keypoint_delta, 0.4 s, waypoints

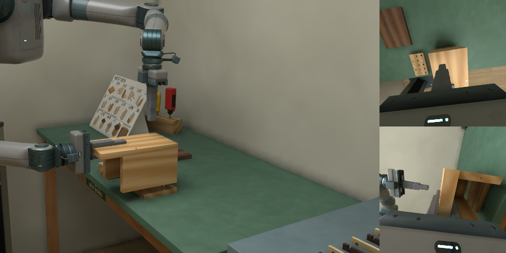R -209 432 1420, 83 1 56, -1 100 0, 18. L -119 352 1506, 0 100 1, 54 1 -84, 0. Base. Camera 599, 1 25 97, 100 -3 0

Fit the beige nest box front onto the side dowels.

R500500500499512501500476501 L512532479503499500503500500 B500500500
